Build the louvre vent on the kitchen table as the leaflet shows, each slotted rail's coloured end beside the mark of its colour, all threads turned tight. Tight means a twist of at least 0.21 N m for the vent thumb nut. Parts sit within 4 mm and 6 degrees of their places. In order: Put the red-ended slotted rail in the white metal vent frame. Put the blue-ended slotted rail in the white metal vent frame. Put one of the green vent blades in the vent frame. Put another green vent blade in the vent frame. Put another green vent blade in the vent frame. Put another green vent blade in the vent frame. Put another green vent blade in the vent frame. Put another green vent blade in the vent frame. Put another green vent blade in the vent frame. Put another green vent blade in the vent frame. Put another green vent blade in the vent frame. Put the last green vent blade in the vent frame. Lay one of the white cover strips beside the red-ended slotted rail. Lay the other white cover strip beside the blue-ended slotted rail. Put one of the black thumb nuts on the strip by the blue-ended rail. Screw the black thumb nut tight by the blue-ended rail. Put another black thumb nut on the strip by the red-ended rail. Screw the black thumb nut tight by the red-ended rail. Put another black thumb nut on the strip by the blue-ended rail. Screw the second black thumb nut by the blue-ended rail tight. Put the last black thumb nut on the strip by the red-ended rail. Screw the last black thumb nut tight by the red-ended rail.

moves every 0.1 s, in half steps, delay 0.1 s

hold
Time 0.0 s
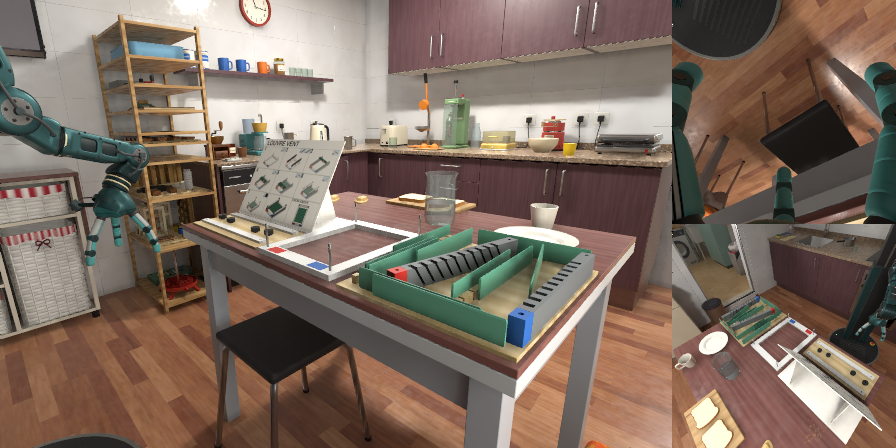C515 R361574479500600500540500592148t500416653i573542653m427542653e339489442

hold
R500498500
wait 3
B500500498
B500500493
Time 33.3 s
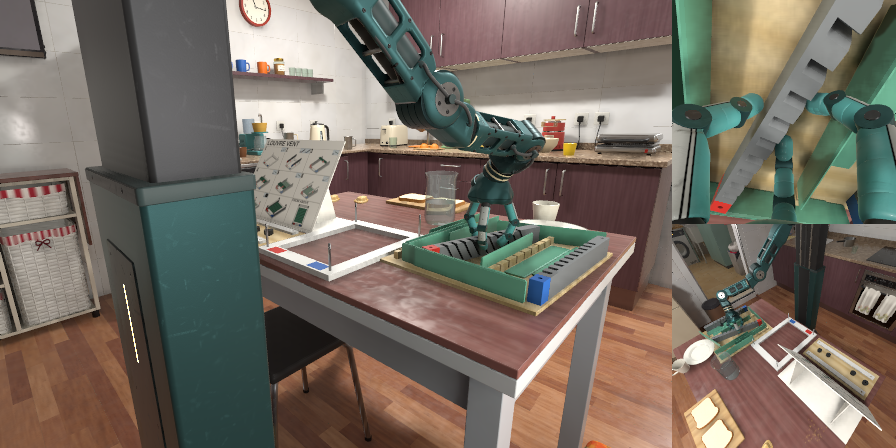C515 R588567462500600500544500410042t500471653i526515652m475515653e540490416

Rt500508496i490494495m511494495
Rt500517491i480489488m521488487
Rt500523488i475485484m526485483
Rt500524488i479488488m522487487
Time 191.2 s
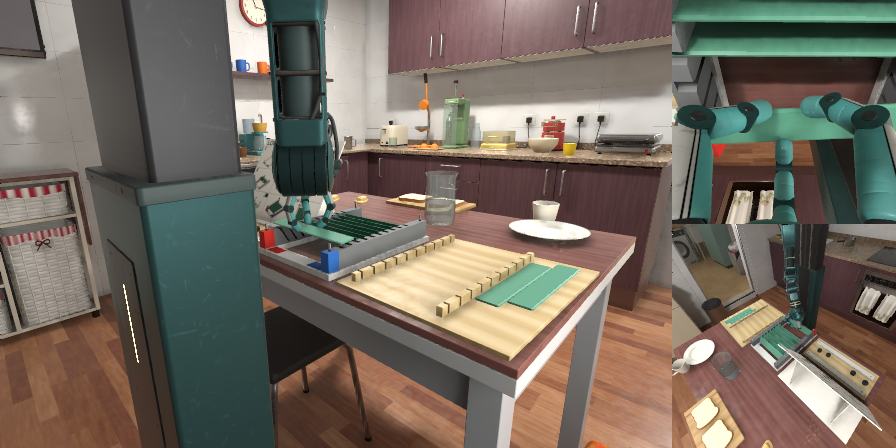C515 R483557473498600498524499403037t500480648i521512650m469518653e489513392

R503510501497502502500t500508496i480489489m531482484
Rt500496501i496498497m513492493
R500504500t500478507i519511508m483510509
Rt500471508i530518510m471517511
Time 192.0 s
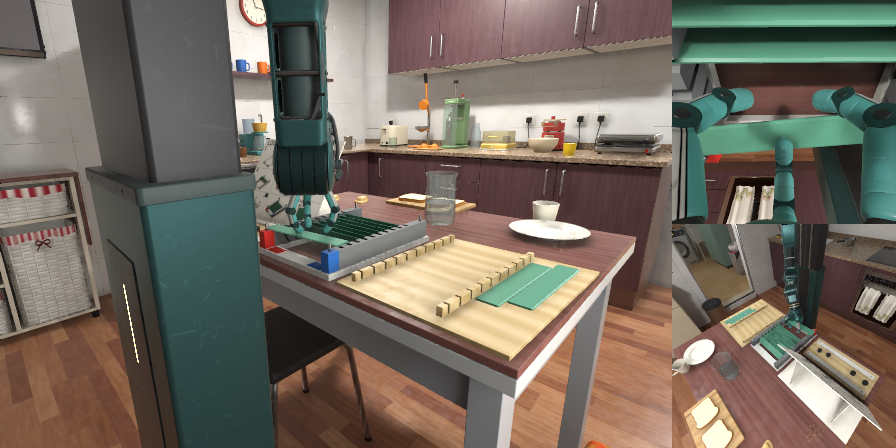C515 R484559473496600496523497403062t500458653i535520652m469518651e489513393

Rm490506502
hold
hold
hold
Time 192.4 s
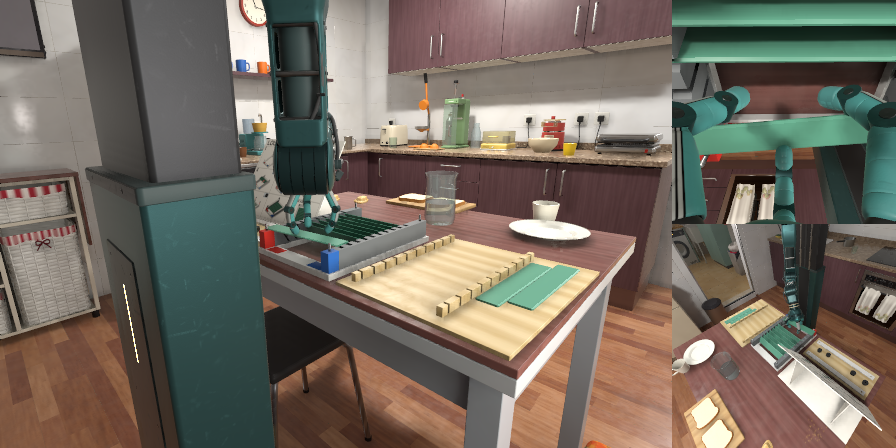C515 R484559473496600495523497403072t500457652i537522652m460523652e489513394

R508504497m497502501
R515504497m498501501
R518504495m500500501
R517502496m502499501
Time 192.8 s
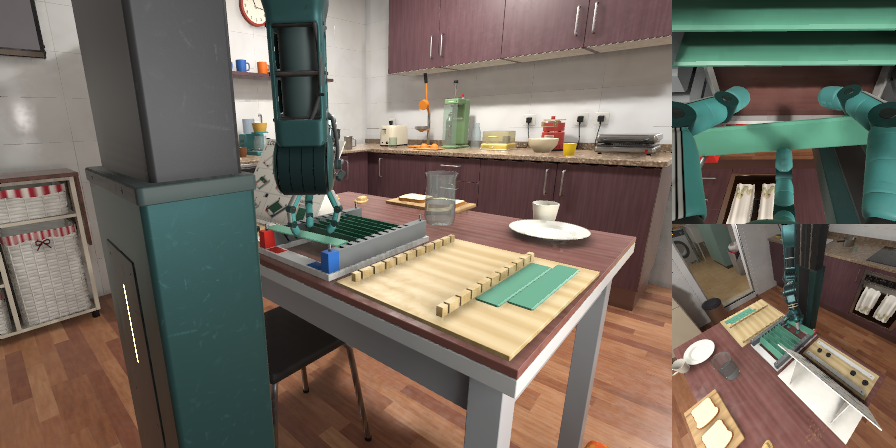C515 R485559473495600495523497403075t500457652i538522652m456525653e489513394

R512496496m504498500
R506488498m505497500
R503482501m505497499
R500482500
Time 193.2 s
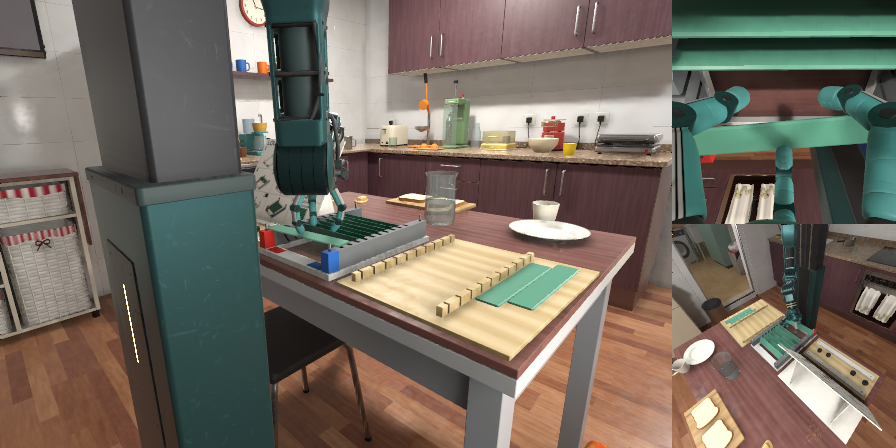C515 R487558472496600495523496403072t500457652i538522652m460523653e489513393

R500488500
hold
hold
hold
R500492500
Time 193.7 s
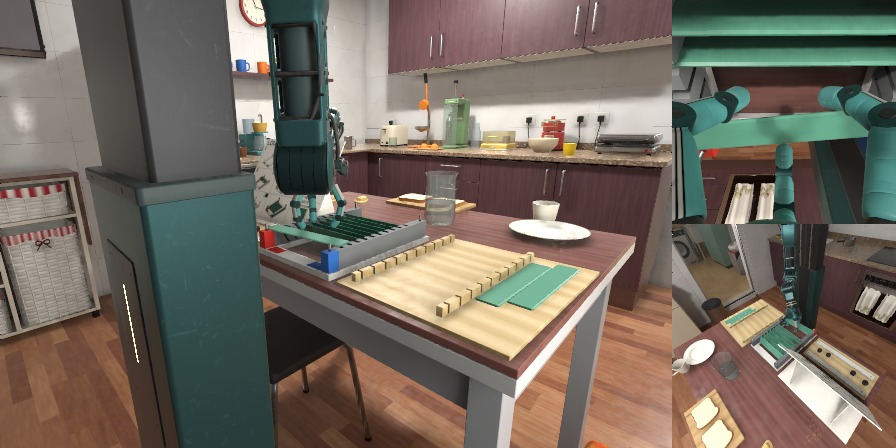C515 R487556472496600495524497403070t500457652i538522652m462522653e489513394

R500486500
R500488500
R500496500
hold
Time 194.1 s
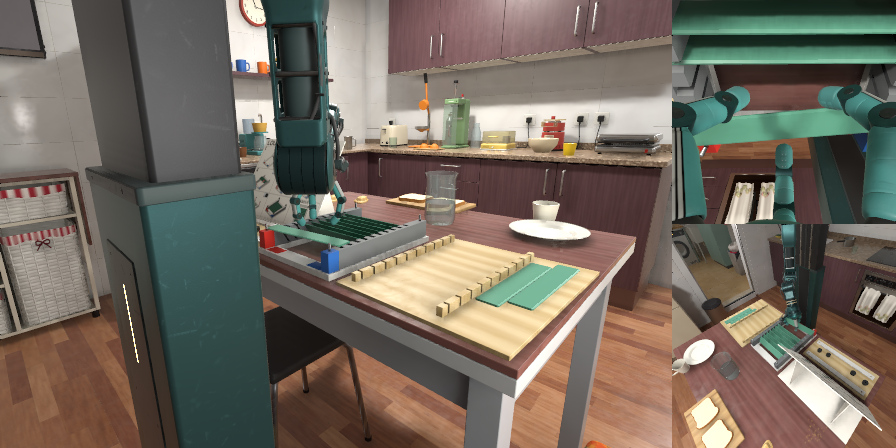C515 R487554472496600496524497403070t500457652i538522652m462522653e489513394

hold
R500498500
R500488500e500488500
R500474500e499472498
R500460500e500458500
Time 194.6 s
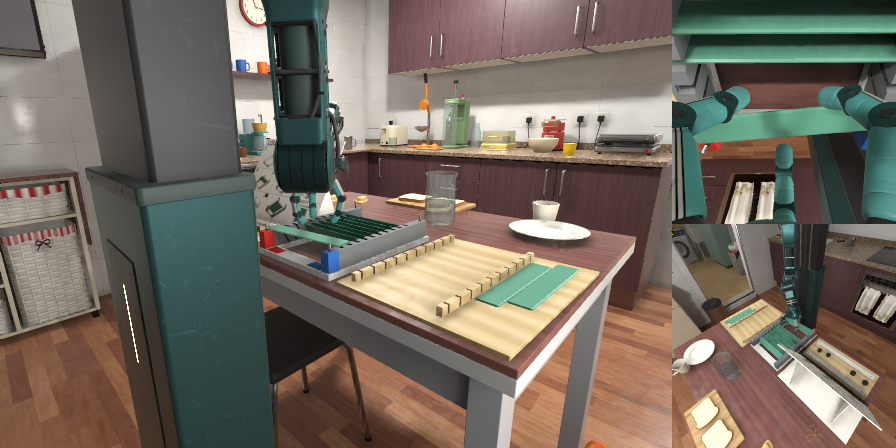C515 R487552472496600495524497403070t500457652i538522652m462522653e489513395

R500456500e499456498
R500462500e499460498
R500478500e499476498
hold
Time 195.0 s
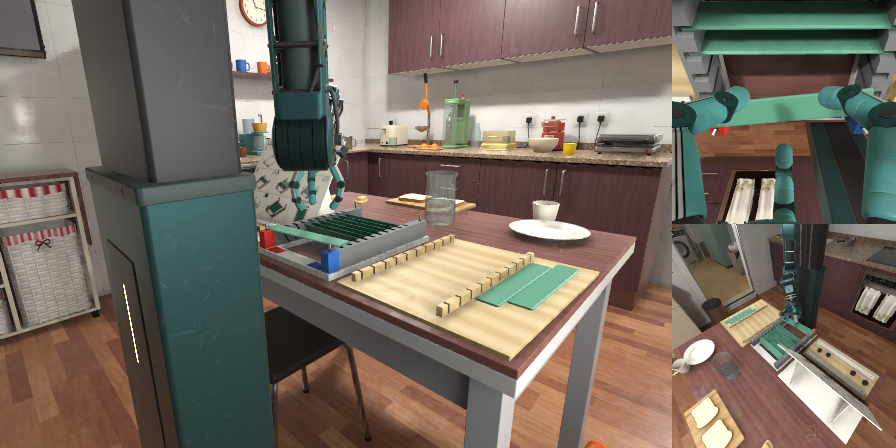C515 R487544473496600496523497403070t500457652i538522652m462522653e489504395

hold
hold
hold
R499500498497492499500t500504500i497498500m503498500
R496504498493480497500t500509500i492495500m508495500
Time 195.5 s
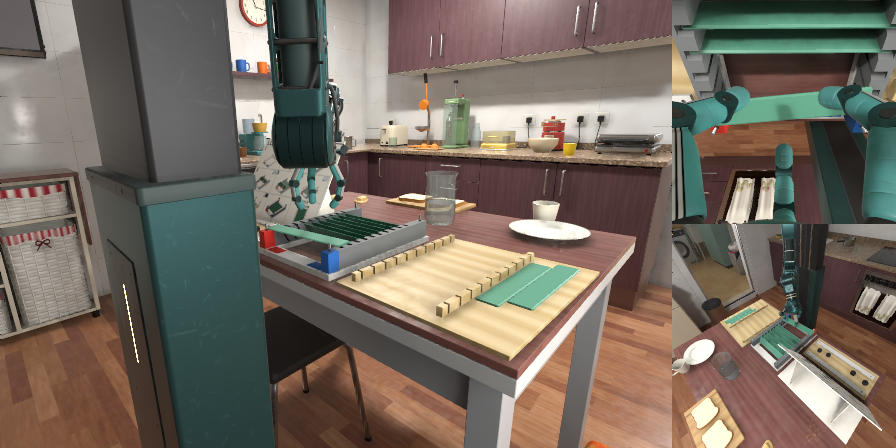C515 R487544472496600495524497403070t500457652i538522652m462522653e489503394

R494506495488466494500t500512500i490494500m510494500
R490508492484456491500t500512500i490494500m511494500
R487510492480446489500t500504499i495497499m505497499
R485510489478440486500t500511497i486492495m515491495
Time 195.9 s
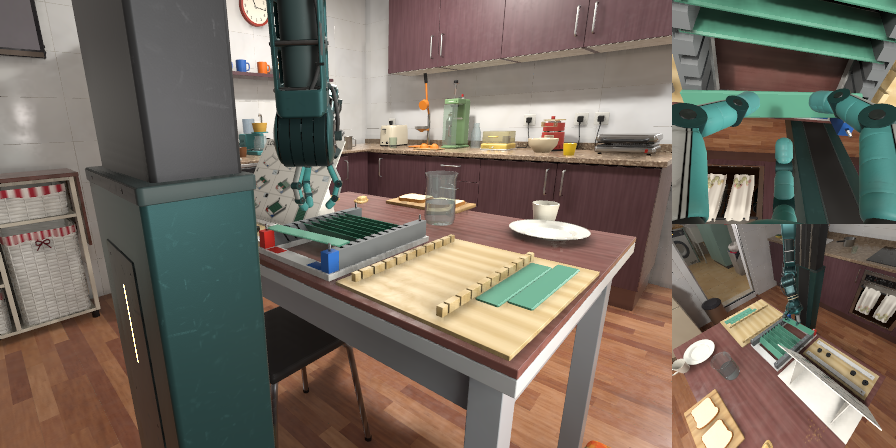C515 R486545471502599488543488410049t500468652i529517652m471517653e489503399

R485510489480438482500t500502500i498499500m502499500
R484508487482438481500t500507498i492496497m508495497
R485508486484440480500t500497502i504502503m495503503
R485506486487440477500i503502502m496502502
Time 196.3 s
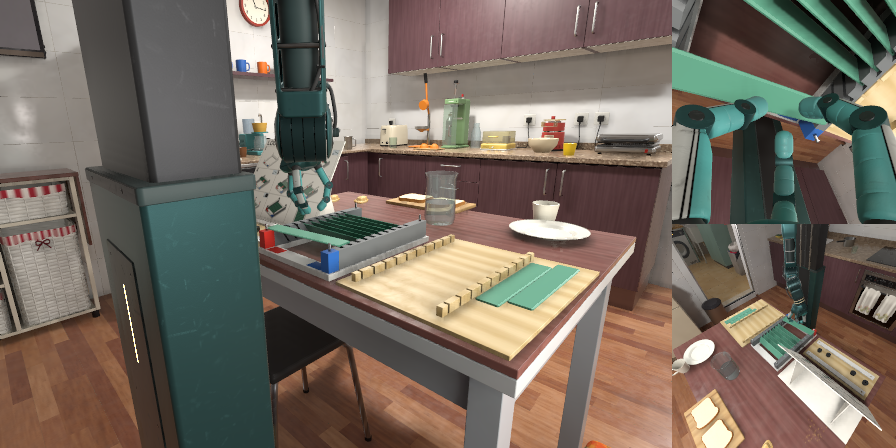C515 R484547469521596479573470439033t500474651i521512651m479512651e488502406

R485506486491440477500m495503502
R484506487493440476500
R484506484495440475500
R484506484497440475500
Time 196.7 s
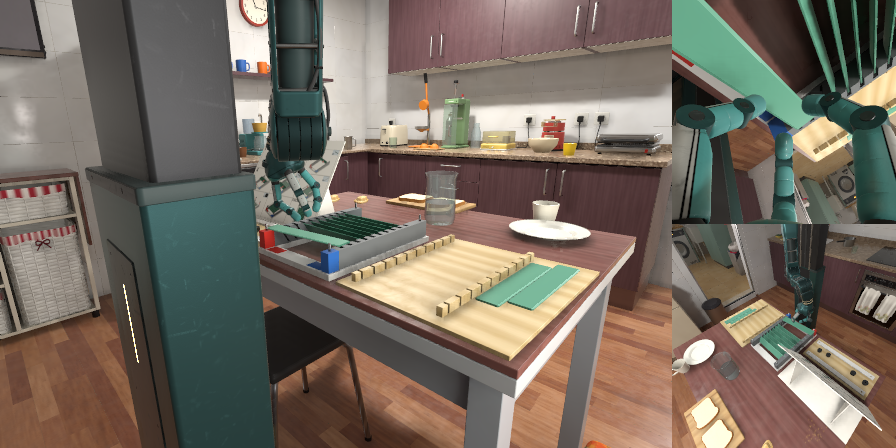C515 R481548466545589487585453477039t500472653i524514652m476514652e485501406

R486510483500440476500
R486512483502438474500
R486514483505438475500
R488518482509440477500
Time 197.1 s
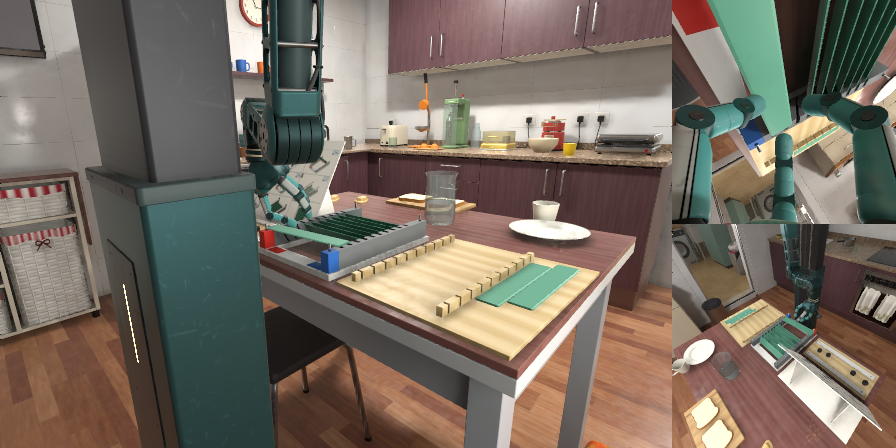C515 R479550463561578510577438513039t500472653i524514653m475514652e484502400

R489524484510440479500
R491528484511440478500
R493530486514442481500
R493532486514448485500
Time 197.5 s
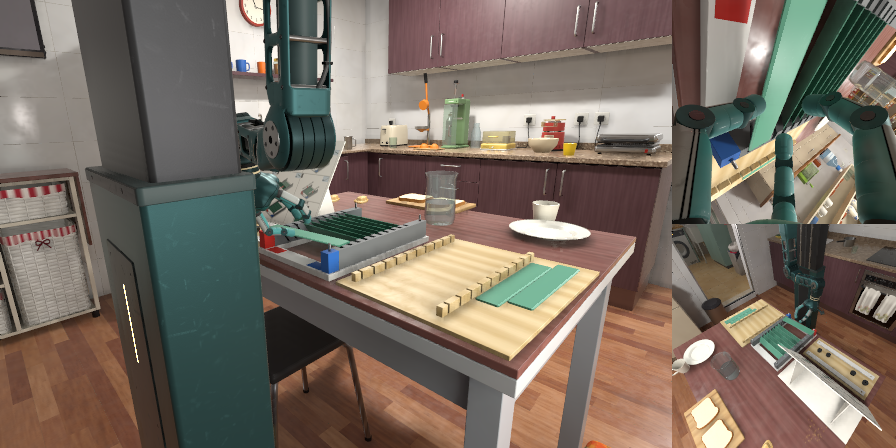C515 R476554461562566542555425537040t500472653i524514653m475514652e488503389

R496532491510464490500
R497530495505482494500
R499520498502494499500
hold
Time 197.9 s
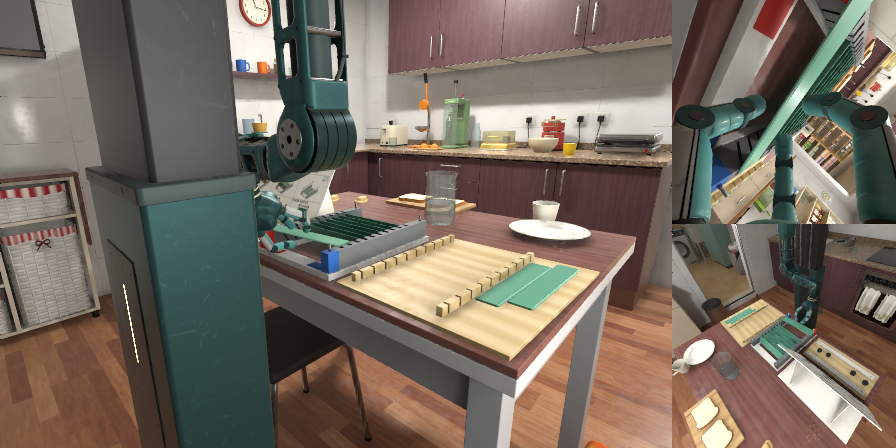C515 R475560459553557562537418544040t500472653i524514653m475514652e494503383

R500502500
hold
R501500502
R506500505
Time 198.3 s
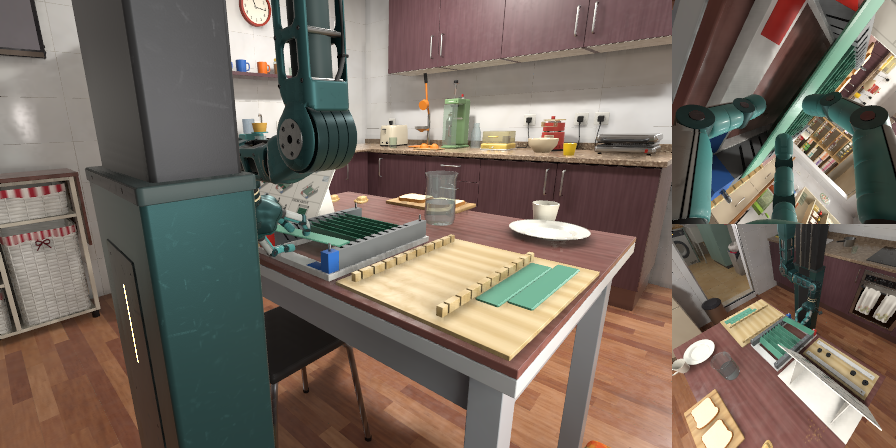C515 R475561460553558563537418544040t500472653i524514653m475514652e494503382

R510500510
R513500515
R515500519
R515500519
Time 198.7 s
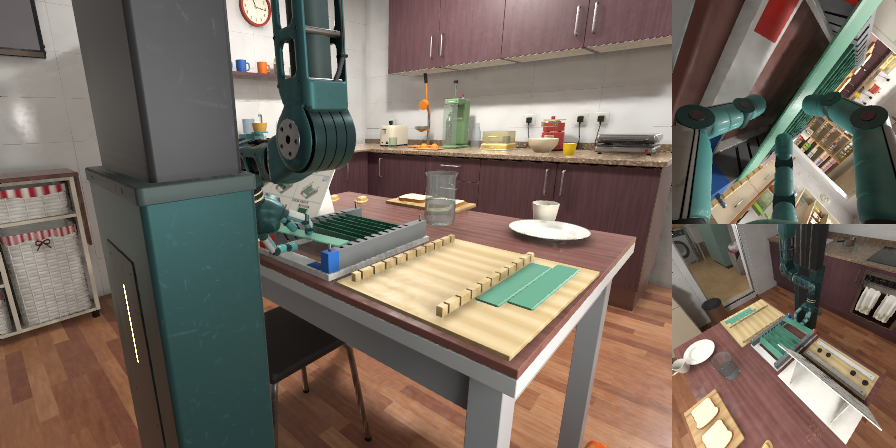C515 R477561461553558563537418544040t500472653i524514653m475514652e494503382

R513498515t500503500i497499500m502499500
Rt500506500i496497500m507496500
Rm509495500
R500500500t500506500i495497500m504497500
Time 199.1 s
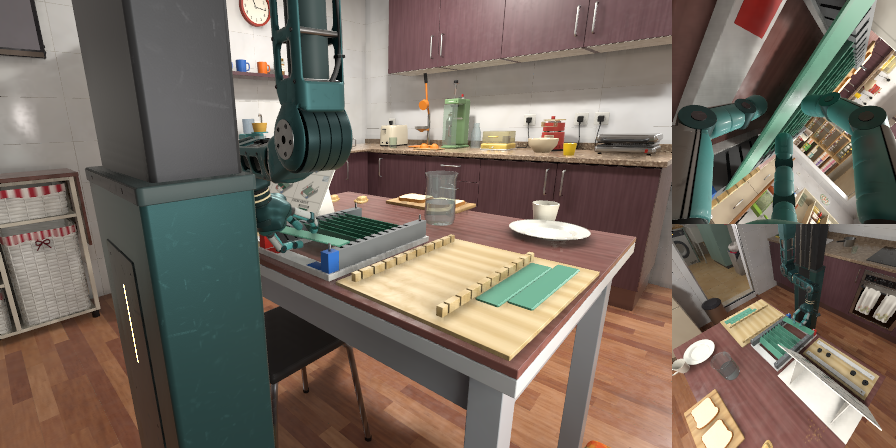C515 R479561464553558562537418544035t500475653i523513653m477513652e493503383

Rt500505500i495497500m504498500
Rt500501499i498499499m502499499
Rt500505498i494496497m508495497
Rt500501500i498499500m501499500
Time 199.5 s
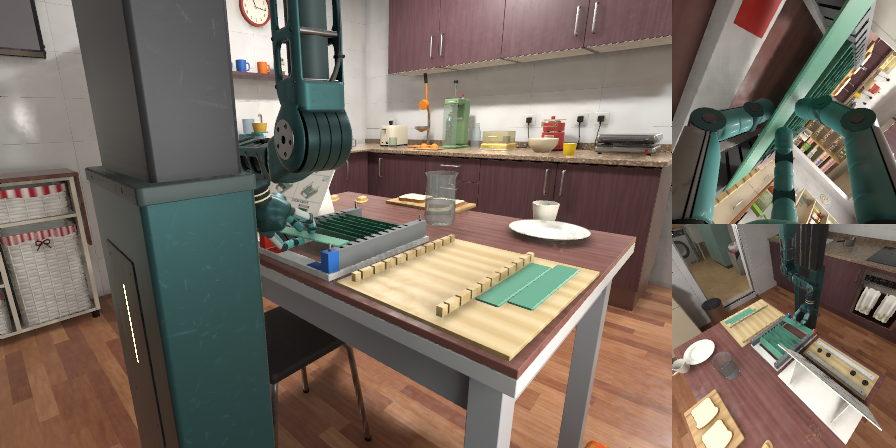C515 R479561464553558563537418544022t500481653i517510653m483510652e493503383

Rt500502501m501500501
R500498500t500498501i498499502m502499501
R500494500i497498500m503498500
Ri496497500m504498500
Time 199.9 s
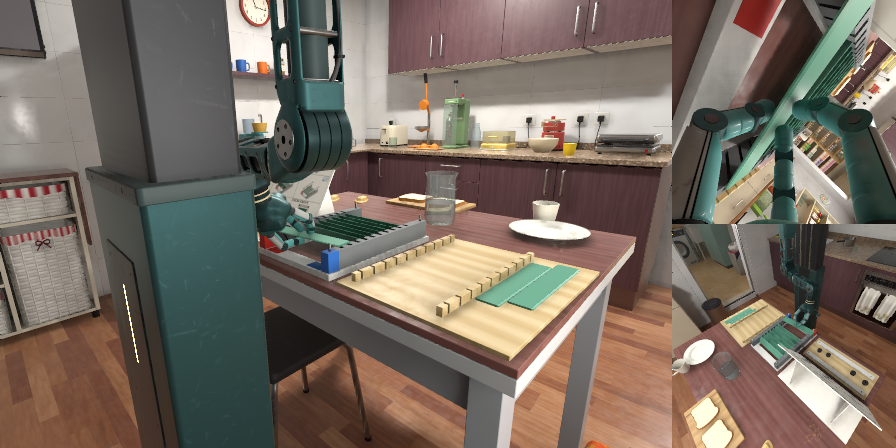C515 R479561464553558563537418544018t500482653i515509653m485508652e493503383

Ri495497500m504498500
Rm504498500
Ri495497500m504498500
Ri495497500m504497500
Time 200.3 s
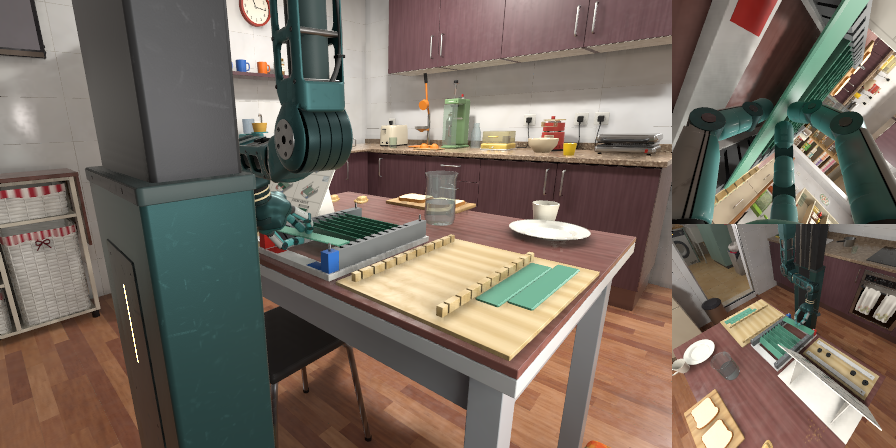C515 R479560464553558563537418544013t500480653i510506653m490506653e493503383

Ri494497500m504497500
Ri495497499m505497500
Rt500511496i487493492m511494493
Rt500520490i477487482m521488483
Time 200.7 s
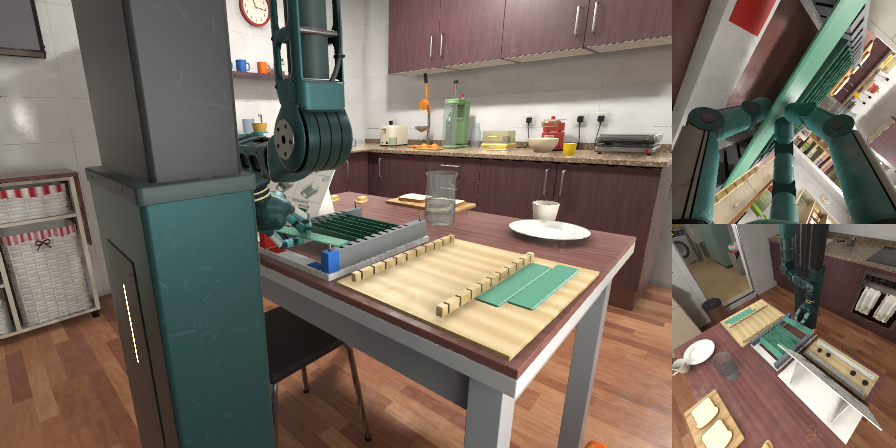C515 R479560465553557563537418544009t500479653i508505654m493504653e493503383

R500500500t500527485i470483473m528484474
R500492500t500524486
R501482497t500523487m527484476
R502472499t500520489
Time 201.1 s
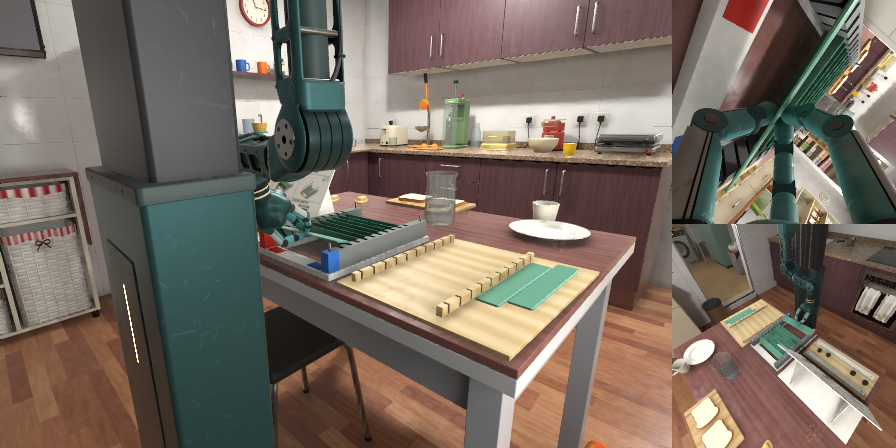C515 R479558465553557563537418543001t500486650i505503652m495503651e493503383

R504466502495502503500t500518490
R513470508485506513500
R523482516476508521500
R529492521469512529500
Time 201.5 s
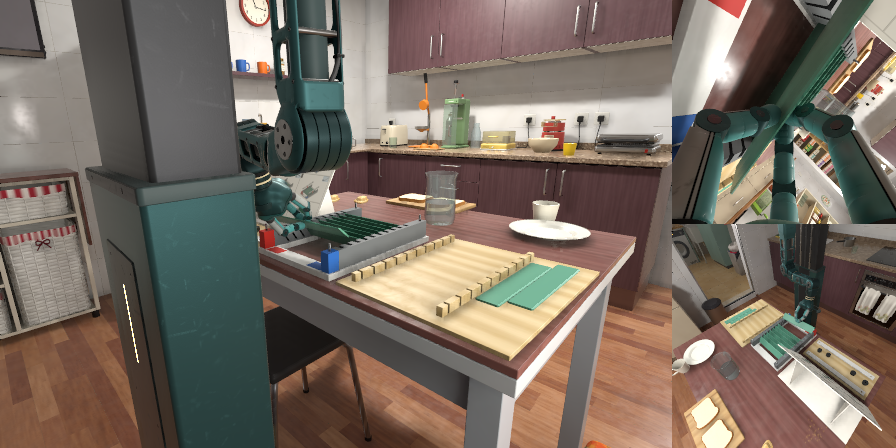C515 R480553465551562559541422547000t500488649i505503652m495503651e492503383

R530496523467512530500
R525496519474510525500
R518498512483506517500
R509498503491504508500
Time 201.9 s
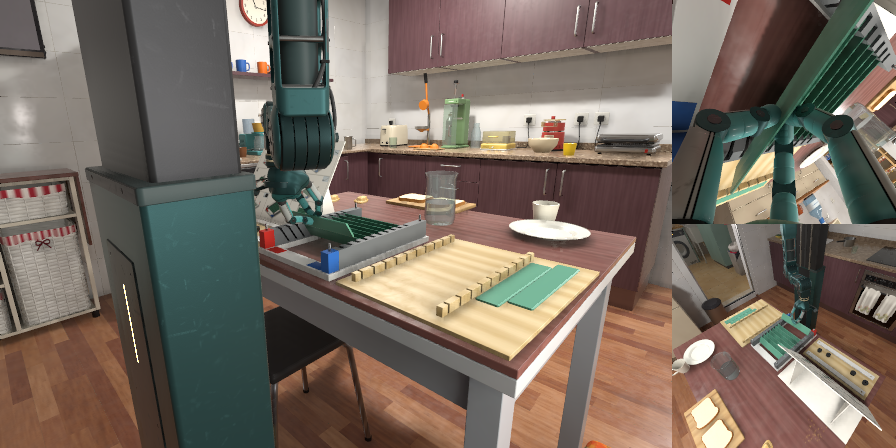C515 R486552469541582541558443558000t500488649i505503652m495503651e488503392

hold
R500498500
hold
hold
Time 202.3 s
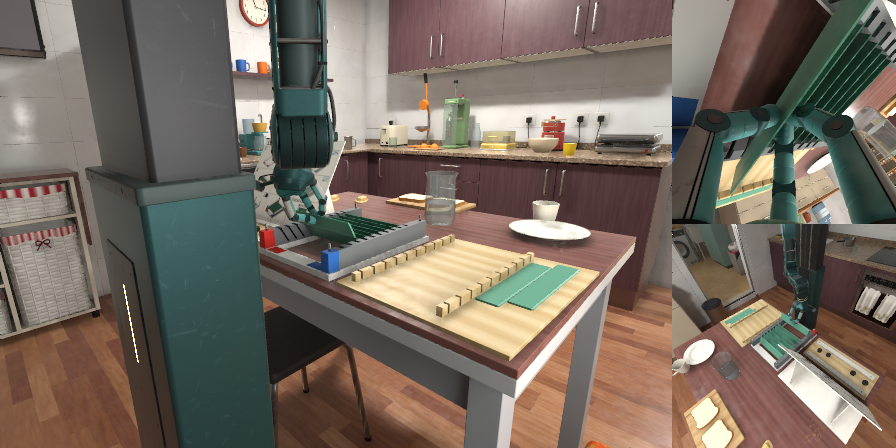C515 R487552469538585537561447559000t500488649i505503652m495503651e488503394

R501504502503500498500
R502508503505500494500
R504510502507498493500
R505512504505498494500
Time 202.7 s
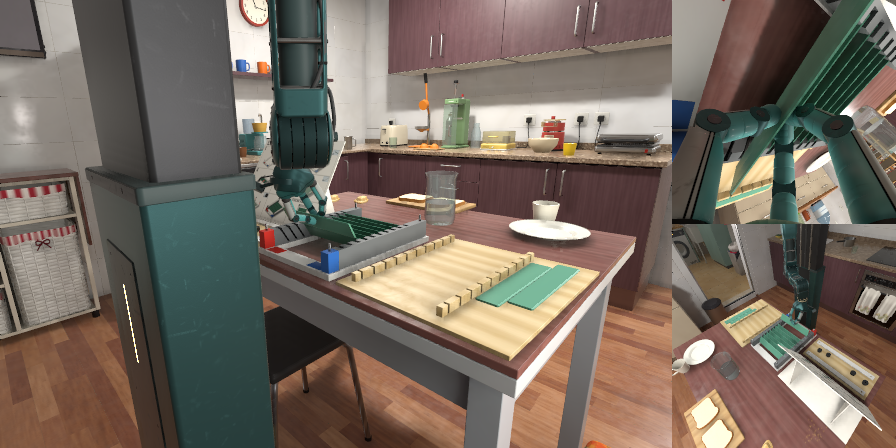C515 R487553469540583538560445558000t500488649i505503652m495503651e488503393

R506514505
R507516507502500499500
R508516509
R508518509
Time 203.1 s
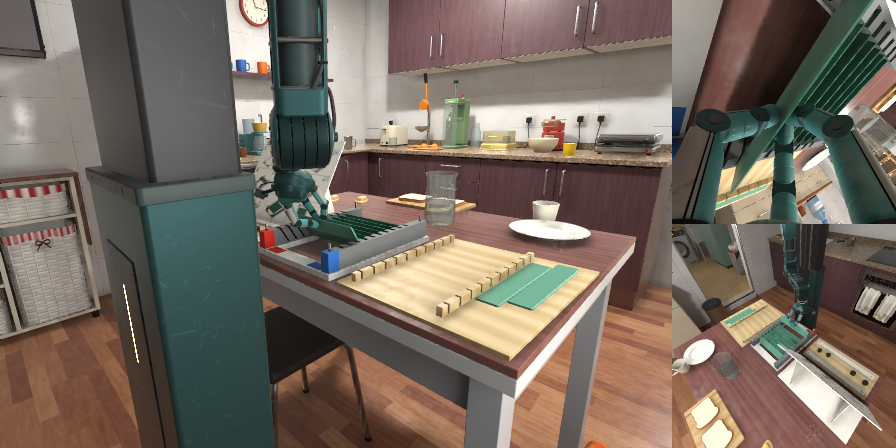C515 R488555471542581541558442557000t500488649i505503652m495503651e488503393

R510522510
R512528511
R512530511
R511524509
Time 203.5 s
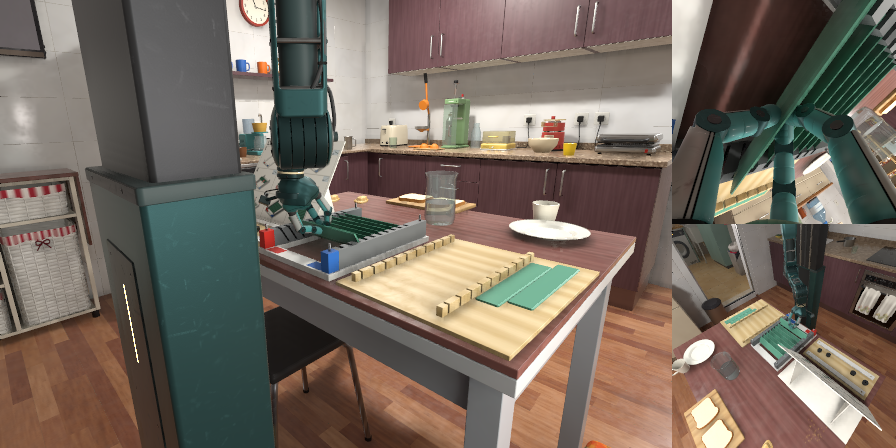C515 R490560473542581541558442557000t500488649i505503652m495503651e488503394

R507514507
hold
hold
hold
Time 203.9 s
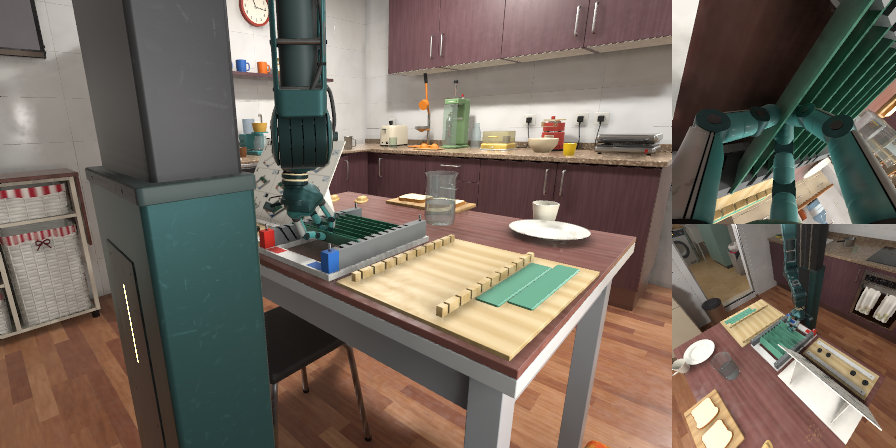C515 R492563474542581541558442557000t500488649i505503652m495503651e488503395

Rt500509495i484491489m515491490
Rt500501500i499500500m501500500
Rt500499500i501500500m499500500
Rt500499500i501501500m499501500
Rt500499499i501501499m499501499
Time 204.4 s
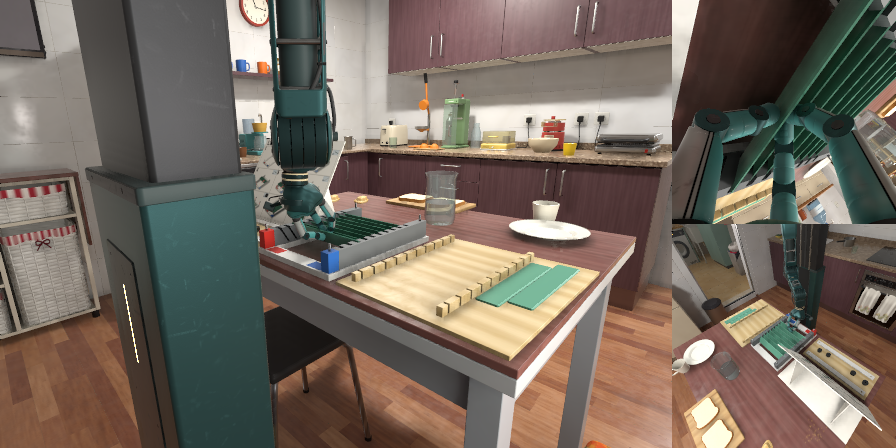C515 R492563474542581541558442557003t500487650i507504653m493504652e488503395

Rt500498499i501501499m498501499
Rt500497499i502501499m498501499
hold
Rt500498501i503502500m497502500
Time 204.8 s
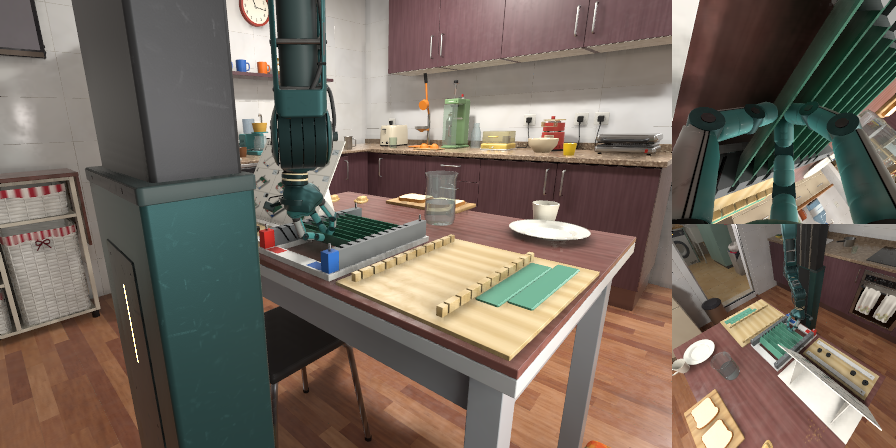C515 R492563474542581541558442557007t500484649i508505652m492505651e488503395

Rt500498502i506504500m494504501
hold
Rt500500502
Rm498501501
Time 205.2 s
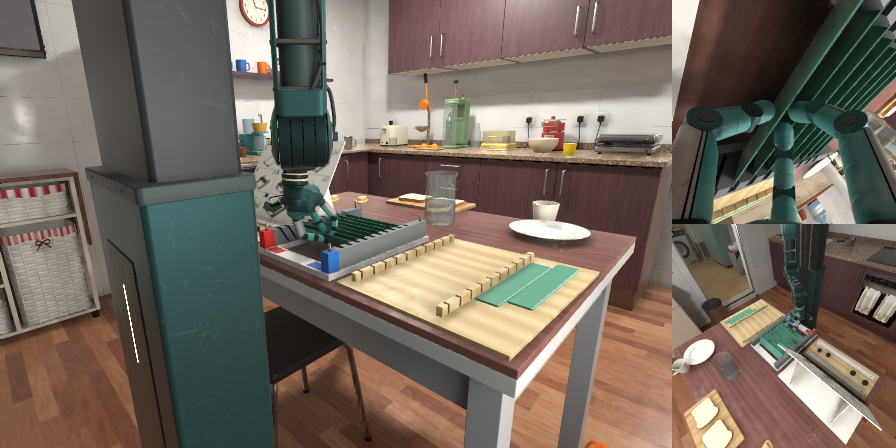C515 R492563474542581541558442557016t500481651i513508652m487508652e488503395

hold
Rm499501500
R496494498t500497501i504502501m496502500
R492480491
R488456486t500497500
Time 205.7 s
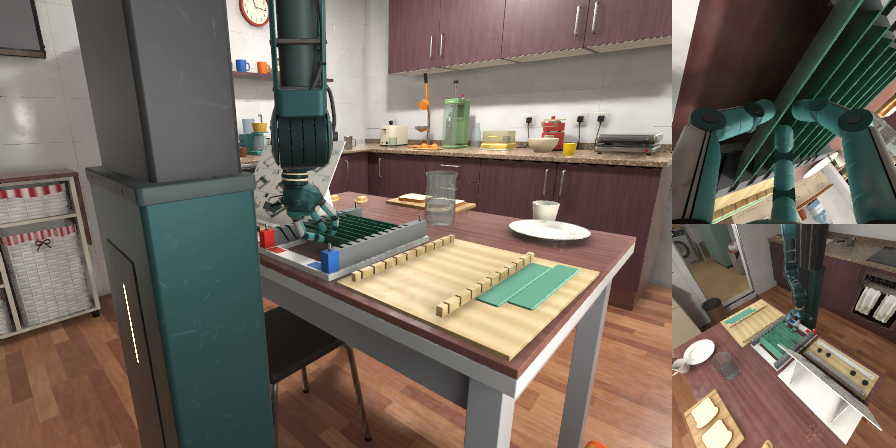C515 R492563474542581541558442557020t500481652i516509652m484509652e488503395

R490430485500502500500
R518424490502510503500t500495500i504502500m496502500
R564440497505522507500t500490500i509505500m492505500
R599458502506530508500t500486500i513507500m487507500
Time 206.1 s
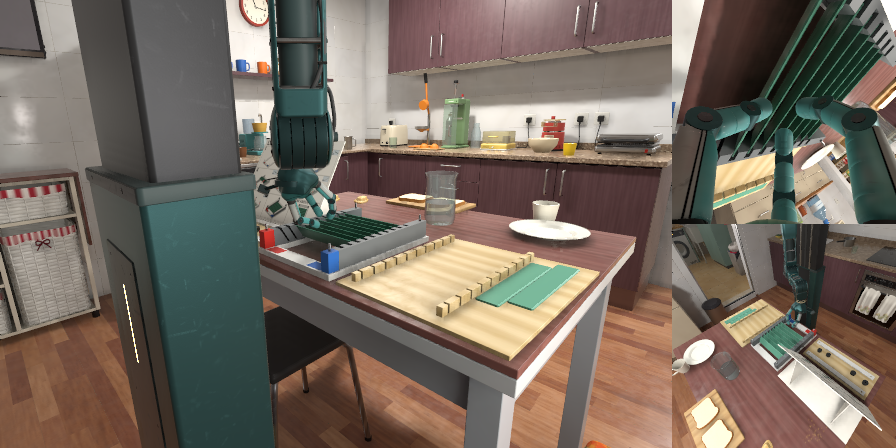C515 R491551472542581541560442555028t500478652i519511653m481511653e488503393

R613466505508534509500t500483500i515509500m485509500
R613468505510536508500t500482500i516509500m484509500
R612470503510536508500t500482500i517510500m483510500
R612468503512536506500t500482500i517510500m483510500
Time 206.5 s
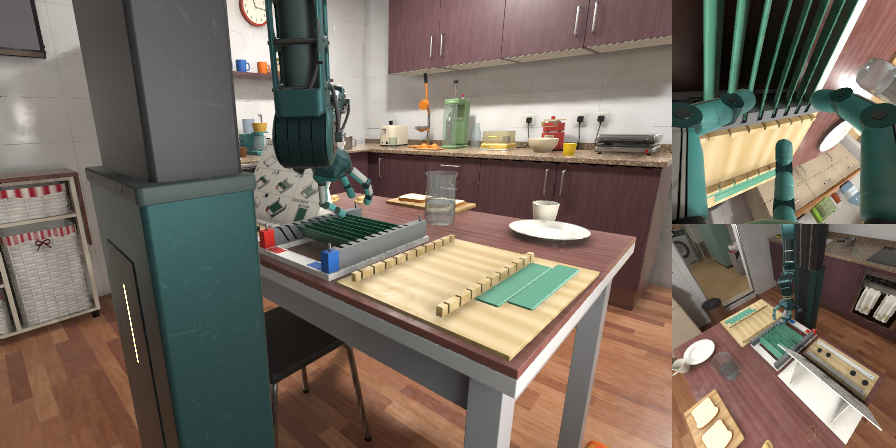C515 R512543472545582535574444537064t500459653i534520653m466520653e490503395

R612468503513536505500t500482500i517510500m483510500
R610470502512536504500t500482500i516509500m484509500
R610470502512536504500t500482499i516509499m484509499
R612468503514536503500t500485500i516509499m484509499
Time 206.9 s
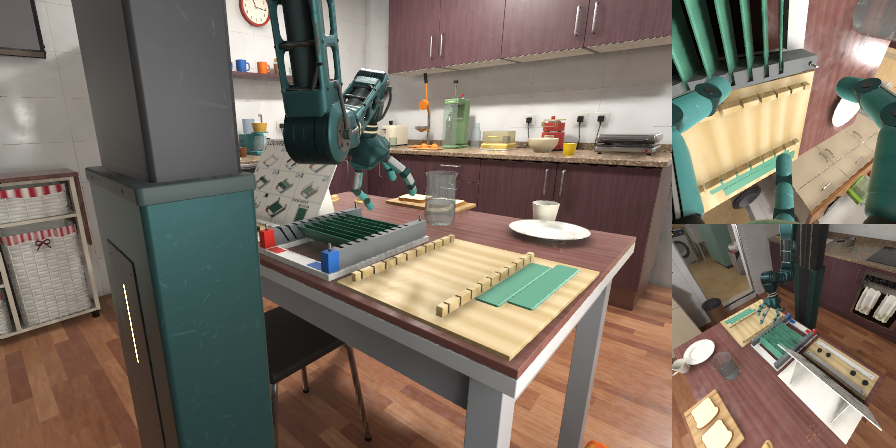C515 R535537473549582531583446512110t500436653i554531653m446531653e495502401

R610468504513536501500t500487500i514508499m486508499
R610470504514536500500m491505500
R609470503514536500500t500494500
R610470502513536498500t500496499
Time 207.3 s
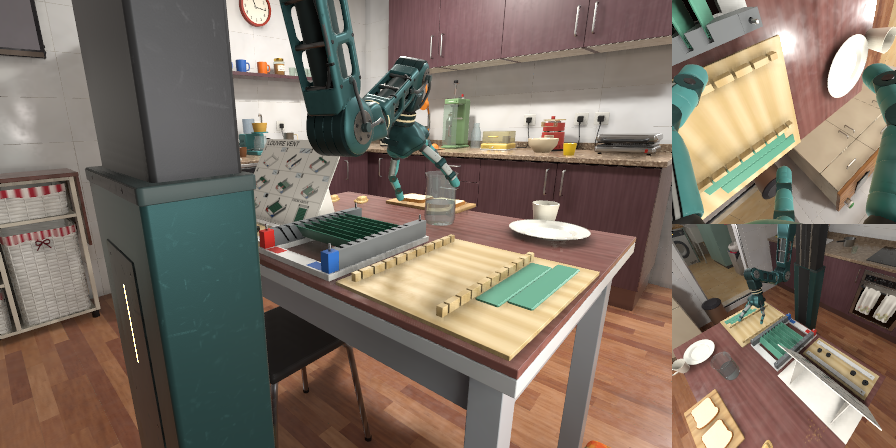C515 R558531473554580525584448485148t500419653i572542652m428542652e504500408

R612468503513536498500t500498500
R612470503514536495500
R612468503514536495500
R609468503513536494500
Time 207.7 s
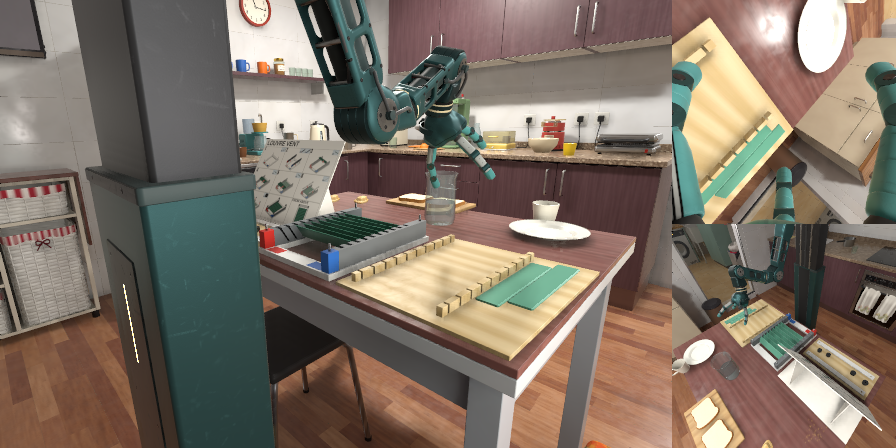C515 R581524474560578518577450460148t500415652i573542652m427542653e515495414

R609468503514534493500
R610470504513536491500
R610470504513536491500
R610470504512536489500
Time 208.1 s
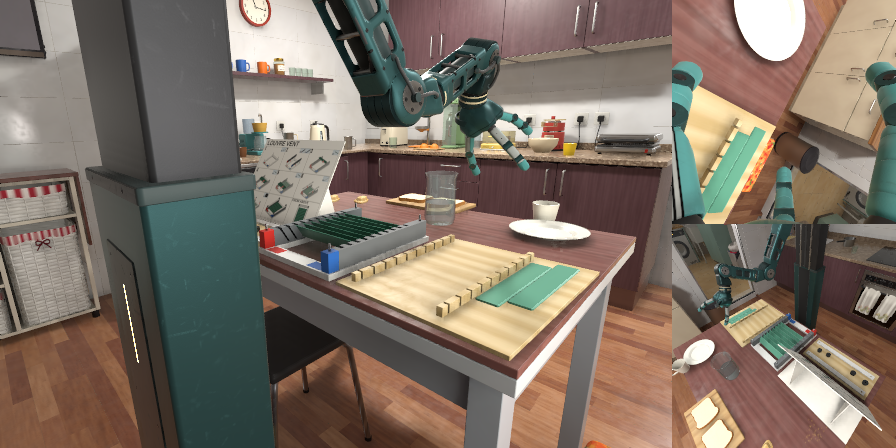C515 R604518474567574509561452437148t500415653i573542652m427542653e527488419

R610470504512536489500
R607470504509534489500
R601470506509532489500
R583476504506528488500
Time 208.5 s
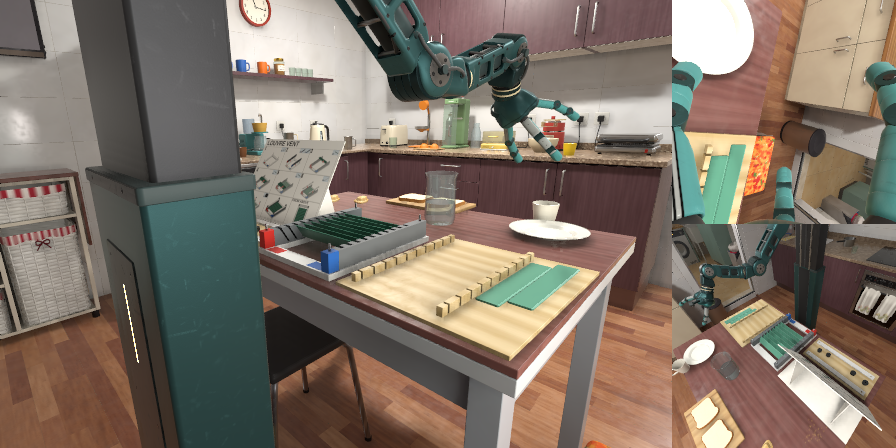C515 R627512475572569496540454421148t500415653i573542652m427542653e539476425

R560482502504520492500
R534490503502510496500
R514494503501504497500
hold
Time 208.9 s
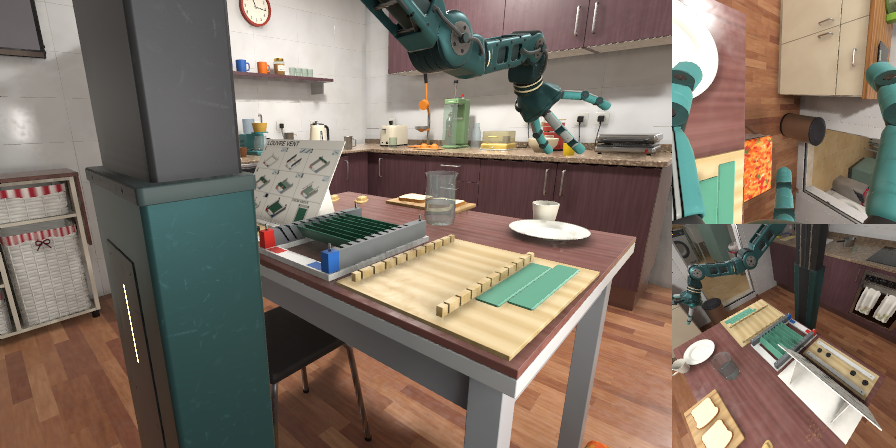C515 R640508475575565487525455414148t500415653i573542652m427542653e547465430

hold
hold
hold
R500502500
R500506500
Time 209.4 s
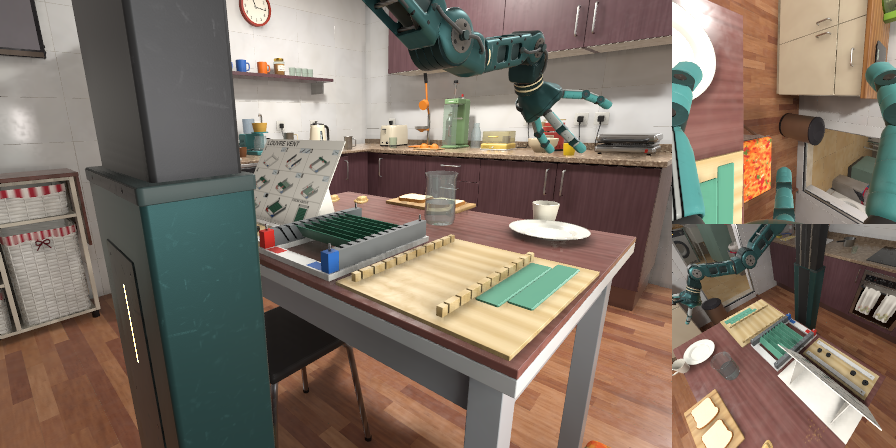C515 R641508475575565487524455414148t500415653i573542652m427542653e547465430

R500516500e499516498
R500528500e500532500
R500540500e499544498
R500546500e500546500
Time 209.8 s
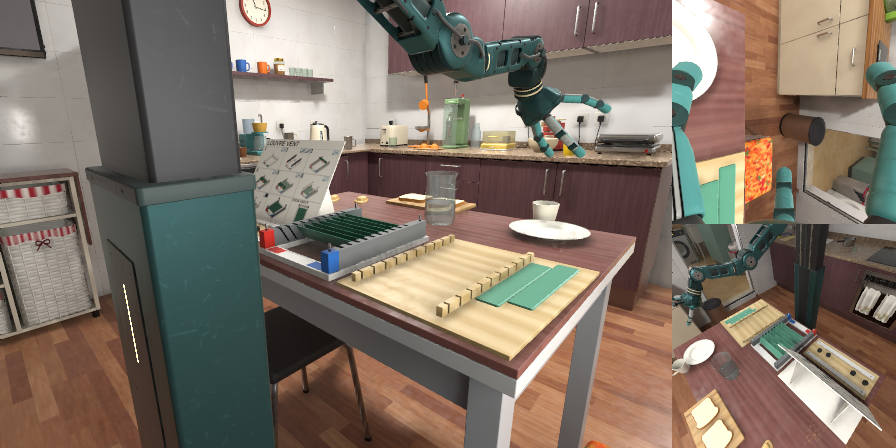C515 R641511475575565487524455414148t500415653i573542652m427542653e547468430

R500556500e499546498
R500554500e500546500
R500550500e500546500
R500546500e500546500
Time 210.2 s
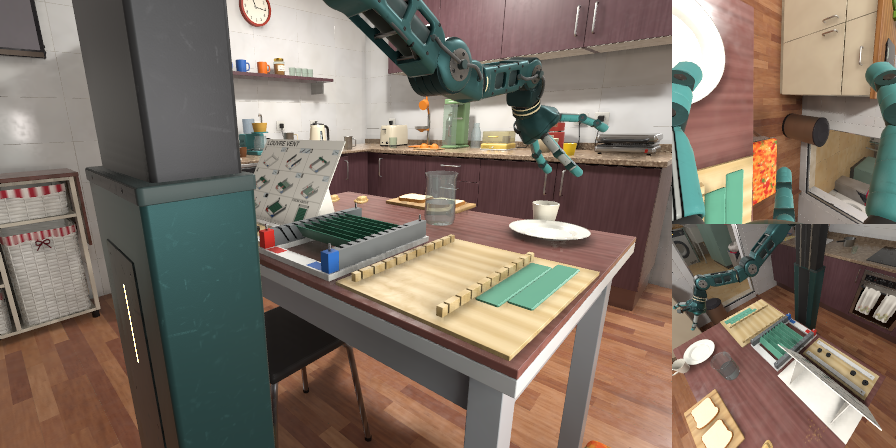C515 R641522475575565487524455414148t500415653i573542652m427542653e547477430

R500546500e500546500
R500546500e500546500
R500546500e500546500
R500546500e500546500
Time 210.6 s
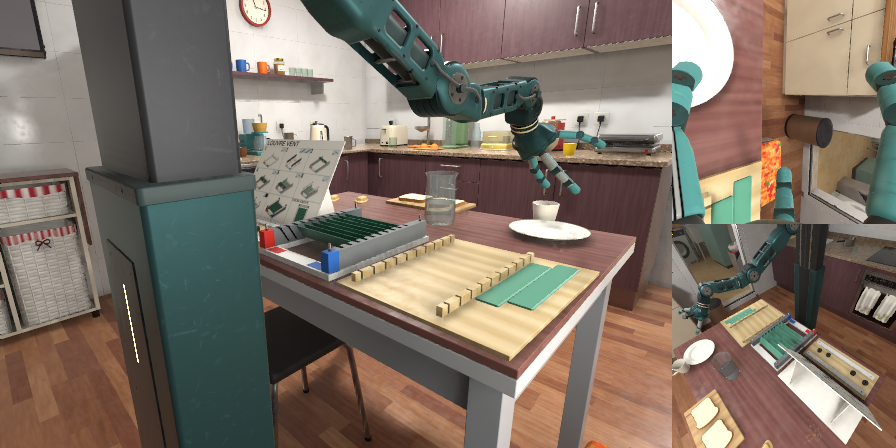C515 R641531475575565487524455414148t500415653i573542652m427542653e547486430

R500546500e500546500
R500544500e500546500
R500542500e500546500
R500544500e500546500
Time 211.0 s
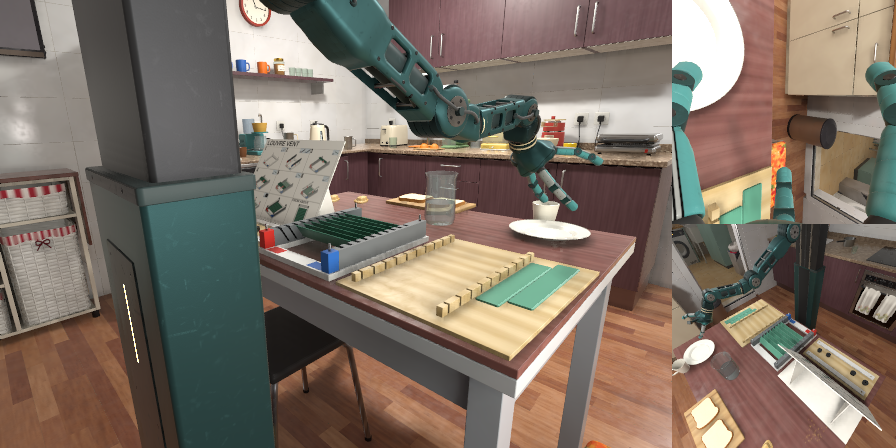C515 R641540475575565487524455414148t500415653i573542652m427542653e547496430

R500548500e500546500
R500548500e500546500
R500544500e499546498
R500540500e499546498
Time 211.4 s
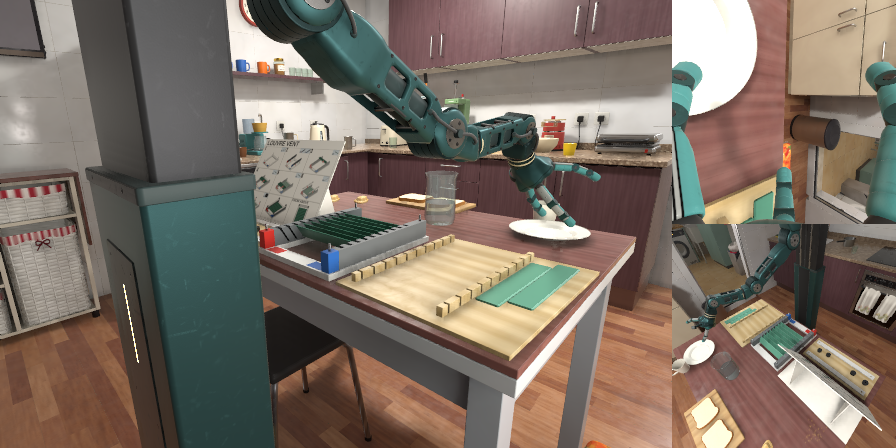C515 R641550475575565487524455414148t500415653i573542652m427542653e547505430

R500534500e500546500
R500526500e500538500
R500512500
hold
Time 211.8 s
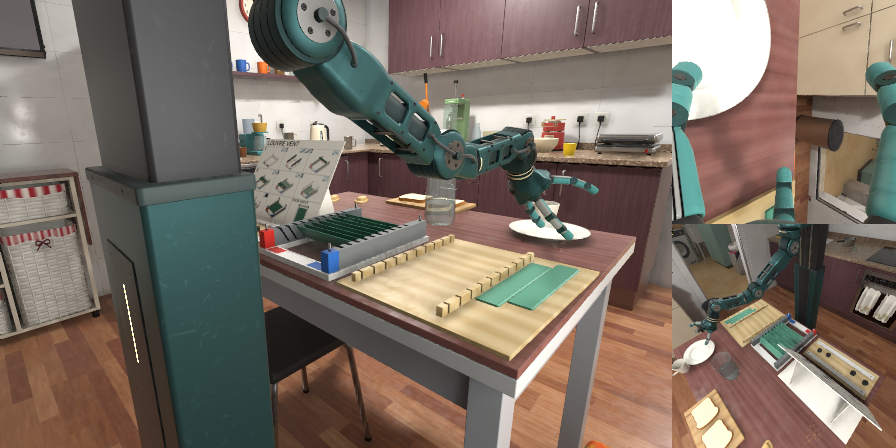C515 R641557475575565487524455414148t500415653i573542652m427542653e547514430

hold
hold
hold
R503512505
